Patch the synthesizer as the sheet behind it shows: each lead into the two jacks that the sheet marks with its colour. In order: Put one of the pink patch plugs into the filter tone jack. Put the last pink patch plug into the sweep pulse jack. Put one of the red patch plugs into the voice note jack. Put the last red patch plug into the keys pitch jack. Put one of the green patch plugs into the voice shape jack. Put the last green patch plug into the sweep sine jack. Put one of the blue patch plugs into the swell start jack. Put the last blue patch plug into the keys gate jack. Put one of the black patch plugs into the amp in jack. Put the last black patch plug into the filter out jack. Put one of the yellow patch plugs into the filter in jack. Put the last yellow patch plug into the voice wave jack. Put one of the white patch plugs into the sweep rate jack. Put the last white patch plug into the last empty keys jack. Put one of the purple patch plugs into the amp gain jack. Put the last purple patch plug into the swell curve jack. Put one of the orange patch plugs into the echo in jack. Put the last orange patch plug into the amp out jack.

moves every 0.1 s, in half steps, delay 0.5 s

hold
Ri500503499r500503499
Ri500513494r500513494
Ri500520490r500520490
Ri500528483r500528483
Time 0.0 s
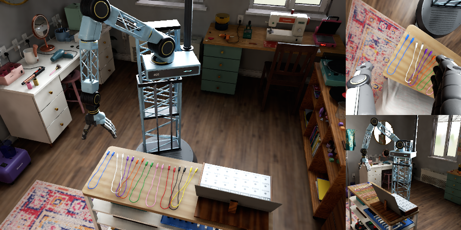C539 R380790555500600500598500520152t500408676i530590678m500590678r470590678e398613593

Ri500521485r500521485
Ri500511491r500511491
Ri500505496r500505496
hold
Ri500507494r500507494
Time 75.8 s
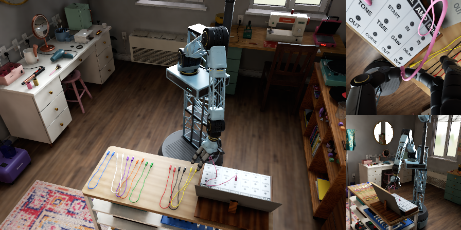C539 R548816530494600497412493454005t500483657i530598675m500512659r470597676e548646588

R616500469498514501500
R616500469497514499500
R618500468497514499500
R616500469497514499500e560538502
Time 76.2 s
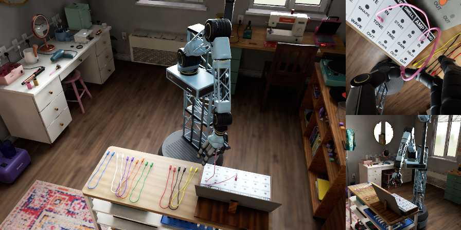C539 R558808527495600497408494460005t500483657i530595677m500512659r470594676e552642593

R616500469497514499500
R614502468497510499500t500520488m500470479
R606508471497506499500
R580526480497504499500
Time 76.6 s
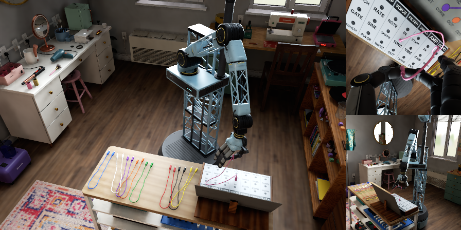C539 R584807520494600496405493471005t500483657i530594677m500512659r470594676e568648595

R548544487
R521562493
R506572498
R498572501
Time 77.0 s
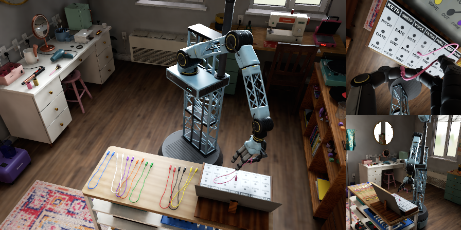C539 R608808513494600496402493479005t500483657i530594677m500512659r470594676e581657595

R498562501
R498542501
R498522501
R498508501
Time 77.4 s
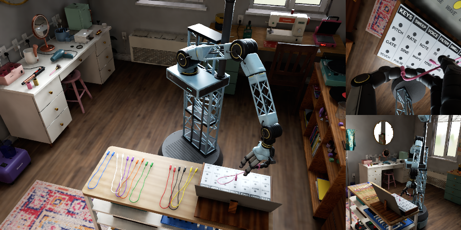C539 R618818511494600495402493481005t500483657i530594677m500512659r470594676e589668592

R501502502500500500500
hold
hold
R498498501
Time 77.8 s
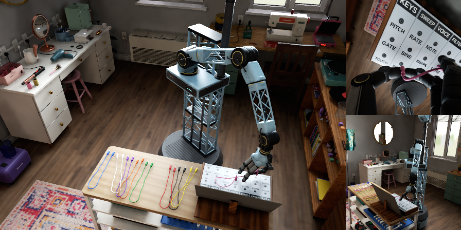C539 R618830511494600495402493480005t500483657i530594677m500512659r470594676e591677589

hold
R498498501
hold
R498498501
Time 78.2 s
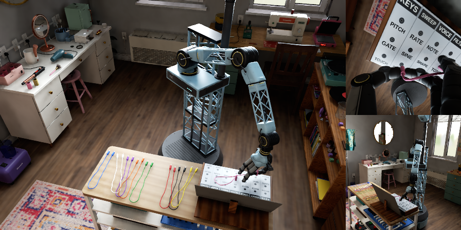C539 R618831511494600495402493480005t500483657i530594677m500512659r470594676e591678589

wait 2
R501502502
R501506502
R499510504
R499514504
R501514502
R500512500
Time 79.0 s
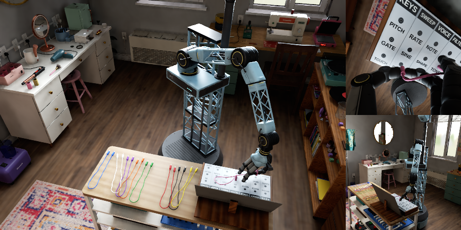C539 R618831511494600495402493480005t500483657i530594677m500512659r470594676e591678589

R498508501
R499504503
hold
hold
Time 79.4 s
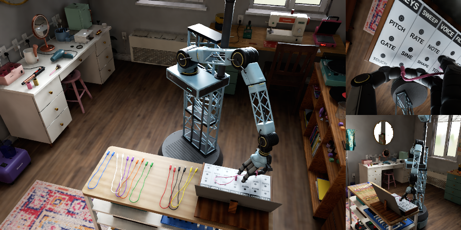C539 R618833511494600495402493480005t500483657i530594677m500512659r470594676e591679588

R498508501
R498512501
R498516501
R498516501
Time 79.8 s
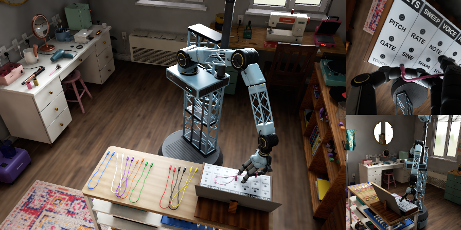C539 R618834511494600495402493480005t500483657i530594677m500512659r470594676e592680588

R498514501
R498516501
R498522501
R499526503
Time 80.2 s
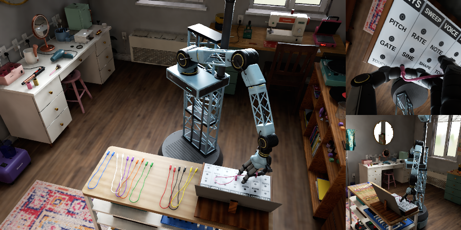C539 R618836511494600495402493480005t500483657i530594677m500512659r470594676e592681588

R498520501
hold
R496512501
R496506501
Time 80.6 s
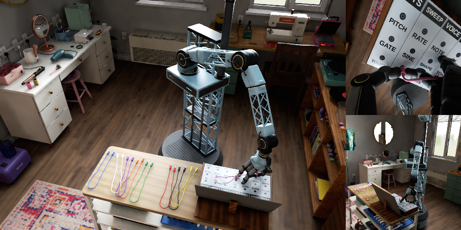C539 R618837511494600495402493480005t500483657i530594677m500512659r470594676e592682587

R496502501
R496500501i500501499
R496500501t500514491i500508496m500477485r500504498
Rt500503497i500517491m500494495r500514493
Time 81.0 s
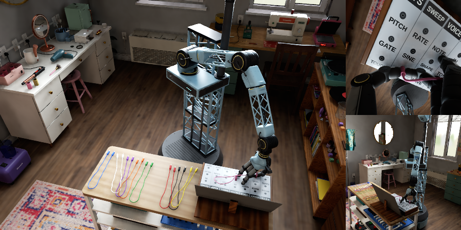C539 R618838511494600494402493480005t500483657i530594677m500512659r470595676e592683587

Rt500495500i500522487m500507500r500522488
Rt500494501i500518488m500509501r500524485
Rt500494501i500513490m500510501r500517487
Ri500509492m500505501
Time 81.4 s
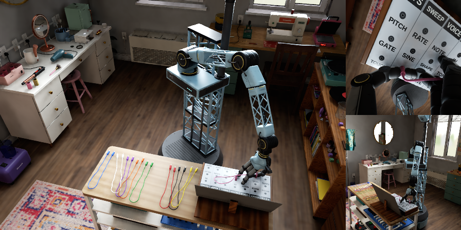C539 R618838511494600495402493480005t500483657i530595676m500512659r470595676e592683587

R500498500t500499500m500501500
Rm500499500r500503497
Ri500501499r500503497
Rr500503497
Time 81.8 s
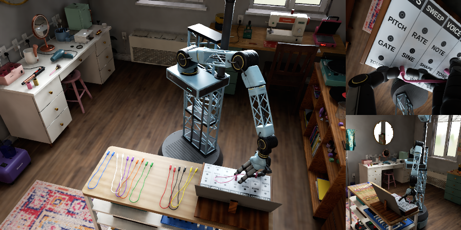C539 R618838512494600495402493480016t500479657i530618663m500518659r470619662e592683587

Rr500503497
Rr500506495
hold
Rr500505496
Rr500503497
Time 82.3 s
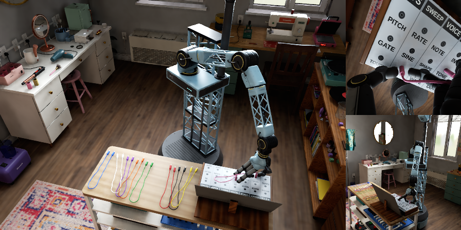C539 R618838511494600495402493480021t500477658i530624657m500521660r470619662e592683587

R501500502
hold
hold
R500500500
hold
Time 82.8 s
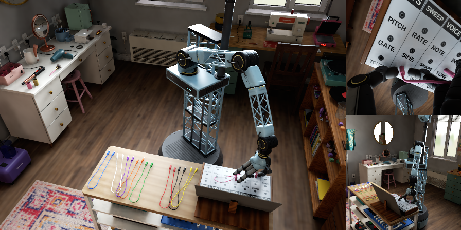C539 R618838511494600495402493480021t500477658i530624657m500521660r470623658e592683587

R500494500
R500486500
R498460501
R498426501
R500396500
R498382501
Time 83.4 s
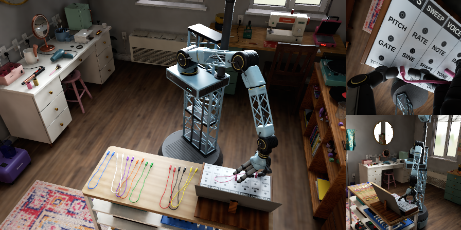C539 R618838512494600495402493480021t500477658i530624657m500521660r470625657e592683587

R484390504
R461412510
R431446516
R402476522
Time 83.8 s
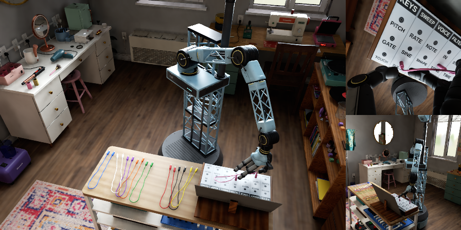C539 R618826511494600494402493480021t500477658i530624657m500521660r470625657e591676589

R384494527
R379500529
R377500529
R376500527
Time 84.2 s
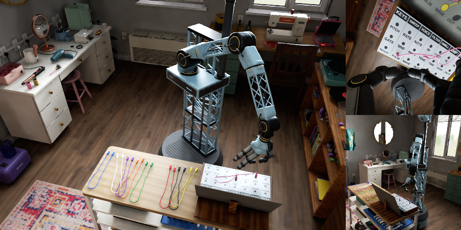C539 R612805513494600494402493480021t500477658i530624657m500521660r470625657e586660596

R376500527
R377502529
R379502529
R378502527
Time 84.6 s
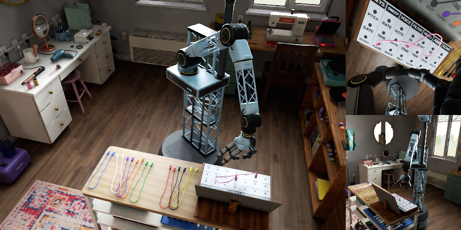C539 R588804518495600494402494480021t500477658i530624657m500521660r470625657e574649597

R378500527
R377500529
R377500529
R376500527
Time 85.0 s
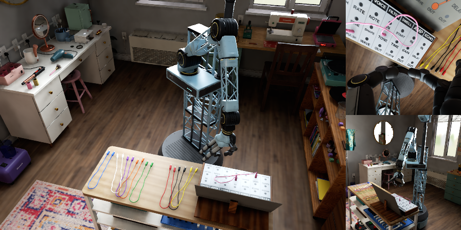C539 R561804525495600494402494480021t500477658i530624657m500521660r470625657e560642596

R382500527
R392500524
R416500520
R449502512
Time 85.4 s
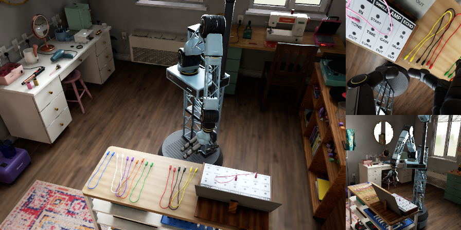C539 R532805531494600494402493480021t500477658i530624657m500521660r470625657e540636595

R477500506500500500500
hold
hold
R500500500
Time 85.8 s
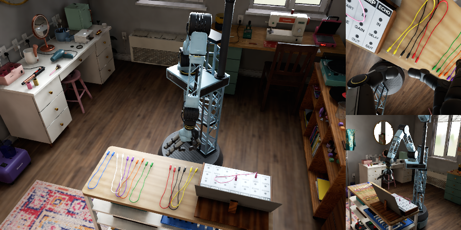C539 R511805536494600495402493480021t500477658i530624657m500521660r470625657e528635595

hold
hold
R496502501e493502498
R492508501501498502500e490506495
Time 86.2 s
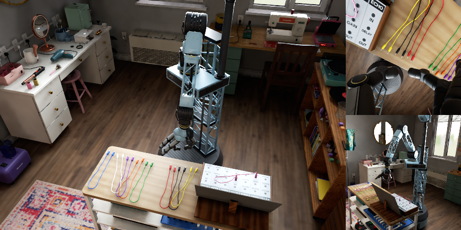C539 R506805537495600495402494480021t500477658i530624657m500521660r470625657e522634596

R486514503501498504500e490510491
R484518503501496504500e492512488
R479522506502496506500e488514485
R472526506502494506500e483518483
R470532504500492506500e480522480
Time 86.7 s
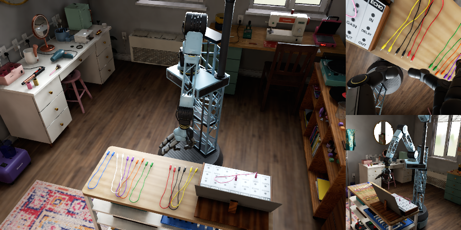C539 R506805537494600495402494480021t500477658i530624657m500521660r470625657e522634595

R472536506500492506500e479524478
R473536508502492506500e479526478
R472538506502492506500e477528478
R474540505499490504500e475528477
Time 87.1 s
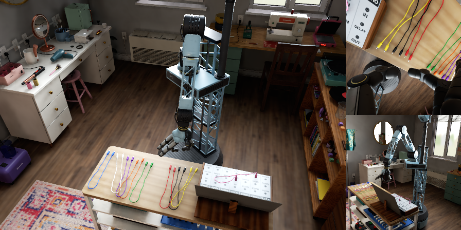C539 R502810538491600496403490477021t500477658i530624657m500521660r470625657e518638592

R477542506499490503500e473530478
R479540506499490503500e474530480
R483540506501492502500e474530482
R487536507500492500500e475526483
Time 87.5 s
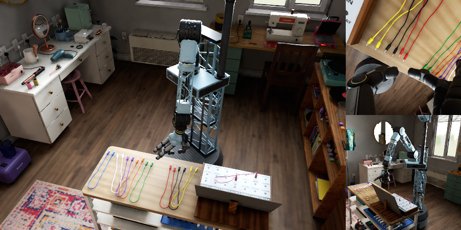C539 R496816539488599497405487472021t500477658i530624657m500521660r470625657e515642588

R489534506499492498500e478524485
R491530505497492499500e479522488
R494526506499494498500e481520490
R498522505499494498500e484516491
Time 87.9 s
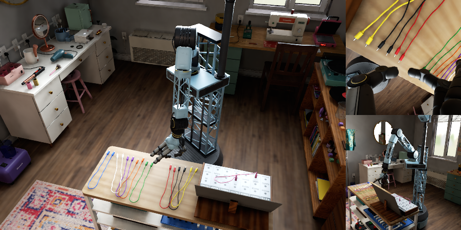C539 R491825540485599496408485465021t500477658i530624657m500521660r470625657e509648584

R499516503499496498500e489512493
R499512503e492510496
R498504501500498500500e496504499
Re497500499
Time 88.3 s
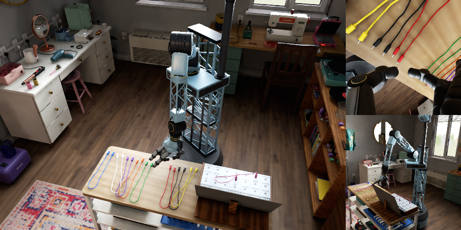C539 R488834542486599495410485459021t500477658i530624657m500521660r470625657e503655580

hold
hold
hold
R500508500499500498500t500499500m500502500
